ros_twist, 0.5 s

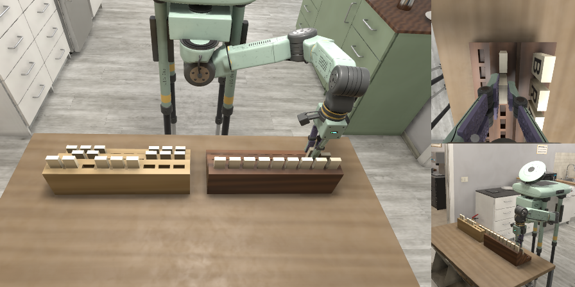R 592 336 116, 0 0 -100, 100 0 0, 11. Base. Camera 1135 -19 742, -67 8 -74, 4 100 7

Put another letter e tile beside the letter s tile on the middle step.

twist: {linear: {x: 0.000, y: -0.001, z: -0.025}, angular: {x: 0.00, y: 0.00, z: 0.00}}
gripper: {position: 0.000}
cmd_vel: {linear: {x: 0.000, y: 0.000}, angular: {z: 0.000}}
